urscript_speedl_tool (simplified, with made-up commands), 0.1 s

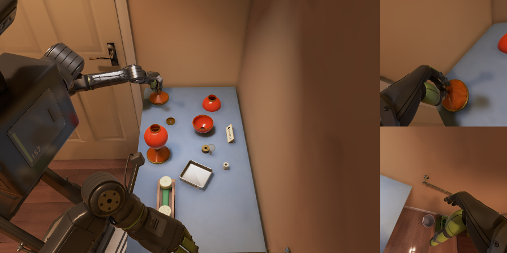R -45 665 241, 0 100 0, 96 0 -29, 96, tips 15 -12 123, 21 106 124, 4 106 125, -13 107 122, -28 104 102. L -157 989 1113, 12 99 6, -32 10 -94, 0, tips 10 -40 122, 27 -61 127, 5 -48 122, -10 -43 56, -22 -42 51. Base. Camera 1054, 1 75 66, 100 -1 0

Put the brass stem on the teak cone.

right: speedl(in_tool([0.000, 0.000, 0.000, 0.00, 0.00, 0.00]), a=5)
right: rq_move(0)
right: set_thumb([0.000, 0.000, 0.000])
right: set_index([0.000, 0.000, 0.000])
right: set_middle([0.000, 0.000, 0.000])
right: set_ring([0.000, 0.000, 0.000])
right: set_little([0.000, 0.000, 0.000])
left: speedl(in_tool([0.009, -0.010, -0.032, 0.00, 0.00, 0.00]), a=5)
left: rq_move(222)
left: set_thumb([0.010, 0.057, 0.002])
left: set_index([0.004, -0.057, 0.003])
left: set_middle([0.000, -0.070, 0.009])
left: set_ring([0.000, 0.000, 0.000])
left: set_little([-0.004, 0.010, 0.010])
set_base([0.000, 0.000, 0.00])
